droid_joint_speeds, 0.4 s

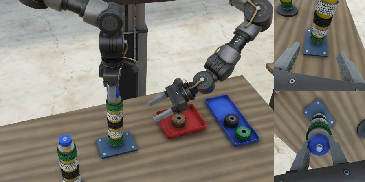R joints 101 18 -113 97 -69 8 95, 528 -143 1028, 0 0 -100, 96 -27 0, 35. L joints 71 27 -116 85 -2 18 -118, 523 4 917, 2 -87 -49, -100 -2 0, 74. Torso joints 845. Camera 1532 -260 1890, -75 15 -64, 19 98 1

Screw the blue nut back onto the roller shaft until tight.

[0.05, -0.01, -0.08, 0.02, 0.07, 0.03, 0.86, 1.00, 0.00, 0.00, 0.00, 0.00, 0.00, 0.00, 0.00, 0.32, -0.002]
